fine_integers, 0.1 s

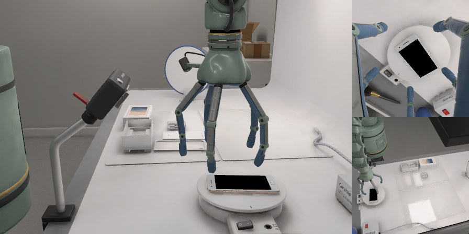R 364 -408 114, 0 -1 -100, 64 -77 1, 136, tips 0 -74 192, 70 -23 191, 43 60 192, -44 60 192, -70 -23 191. Camera -144 -754 368, 70 65 -29, 67 -74 -1
36356,-40835,11371,29477,10576,1,13556,0,-7418,19169,7039,-2287,19134,4334,5965,19159,-4351,5989,19164,-7025,-2283,19141

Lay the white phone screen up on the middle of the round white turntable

36325,-40805,13295,29563,10601,-58,13580,0,-7366,19167,7032,-2274,19131,4325,5952,19155,-4349,5985,19161,-7016,-2269,19138
